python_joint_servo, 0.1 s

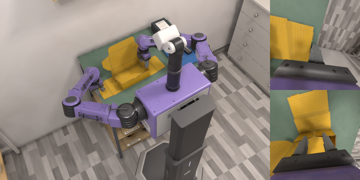R joints 75 35 96 92 -69 -106 -1, 524 -126 73, 1 0 -100, -100 -1 -1, 50. L joints 87 50 71 94 -70 -82 70, 517 249 14, 1 0 -100, -2 100 0, 0. Torso joints 743. Base. Camera -556 495 1475, 53 -26 -81, -51 -86 -6
right.servo_j([1.316, 0.614, 1.674, 1.604, -1.201, -1.846, -0.014])
right.gripper.move(0.050)
left.servo_j([1.524, 0.867, 1.247, 1.639, -1.219, -1.438, 1.223])
left.gripper.move(0.000)
torso.move(0.743)
base.move(0.000, 0.000, 0.000)

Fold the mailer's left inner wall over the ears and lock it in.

right.servo_j([1.294, 0.598, 1.669, 1.566, -1.215, -1.829, -0.040])
right.gripper.move(0.052)
left.servo_j([1.513, 0.831, 1.243, 1.610, -1.219, -1.427, 1.227])
torso.move(0.742)
